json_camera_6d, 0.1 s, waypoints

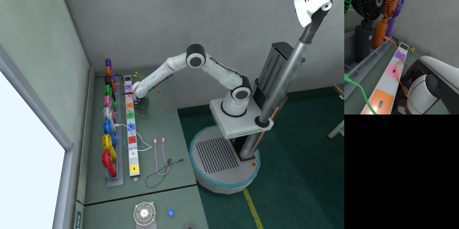R -275 -105 1560, -14 60 79, -11 -80 59, 2, tips 24 49 155, 25 85 157, 9 61 105, -14 57 91, -31 57 81. Base. Camera 1137, -1 -64 -77
{"arm": {"position": [-0.275, -0.105, 1.560], "rotation": [-0.983, 0.005, -0.183, -0.114, -0.798, 0.591], "gripper": 0.002, "thumb": [0.024, 0.049, 0.155], "index": [0.025, 0.085, 0.157], "middle": [0.009, 0.061, 0.105], "ring": [-0.014, 0.057, 0.091], "little": [-0.031, 0.057, 0.081]}, "base": [0.000, 0.000, 0.000]}

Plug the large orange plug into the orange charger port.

{"arm": {"position": [-0.266, -0.103, 1.560], "rotation": [-1.000, 0.025, -0.013, -0.027, -0.777, 0.629], "gripper": 0.001, "thumb": [0.024, 0.050, 0.155], "index": [0.025, 0.084, 0.157], "middle": [0.009, 0.062, 0.106], "ring": [-0.014, 0.057, 0.094], "little": [-0.030, 0.057, 0.083]}, "base": [0.000, 0.000, 0.000]}
